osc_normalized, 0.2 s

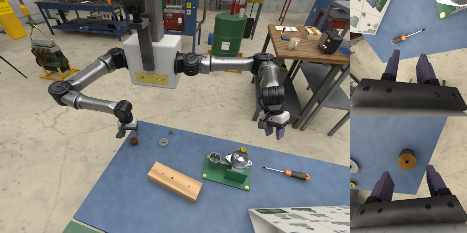R 396 -41 94, 0 0 -100, 26 -97 0, 66. L 388 652 249, 27 32 -91, -64 -65 -42, 36. Base. Camera 921 356 787, -70 -18 -69, -23 97 -2

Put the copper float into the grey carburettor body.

[0.001, 0.002, -0.042, 0.000, 0.000, 0.000, -0.40, 0.003, 0.002, 0.000, 0.000, 0.000, 0.000, 0.24, 0.000, 0.000, 0.000]
